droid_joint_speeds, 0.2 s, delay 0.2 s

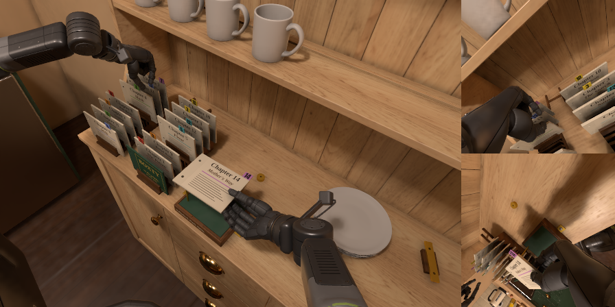R joints 121 32 -147 93 -162 -43 58, 479 -44 155, -14 99 6, 12 8 -99, 0, tips 16 39 124, 22 55 126, 4 53 125, -13 51 121, -28 51 109. L joints 101 71 -83 106 67 -75 48, 514 377 216, 8 1 -100, -98 -19 -8, 5, tips 15 -32 124, 16 -61 126, 6 -44 74, -10 -40 66, -22 -39 59. Torso joints 303. Base. Camera 219 -300 726, 45 47 -76, 75 -66 3

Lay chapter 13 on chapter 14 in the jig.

[0.00, 0.00, 0.00, -0.01, 0.00, 0.00, 0.00, 1.00, 0.000, 0.000, 0.000, 0.000, 0.000, 0.000, 0.000, 0.000, 0.000, 0.000, 0.000, 0.000, 0.000, 0.000, 0.000, -0.15, 0.11, 0.03, -0.37, 0.11, 0.29, -0.40, 0.95, 0.000, 0.000, 0.000, 0.000, 0.000, 0.000, 0.000, 0.000, 0.000, 0.000, 0.000, 0.000, 0.000, 0.000, 0.000, 0.000, 0.000, 0.000, 0.00]
